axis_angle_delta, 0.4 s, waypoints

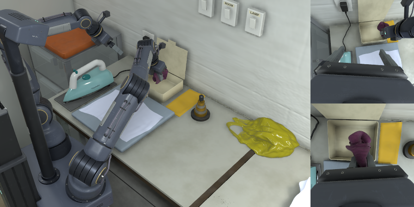R 628 94 878, 35 10 -93, 27 -96 0, 23. L 486 243 1035, 58 -5 -82, -8 -100 0, 110. Base. Camera -329 -1147 2008, 46 62 -64, 79 -62 -3

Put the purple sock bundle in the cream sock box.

right position: 3.1 4.6 -5.4; rotation: 0.27 -0.96 0.05 2.8; gripper: 2.1
left position: 0.0 0.0 0.0
base: 0.0 0.0 0.0
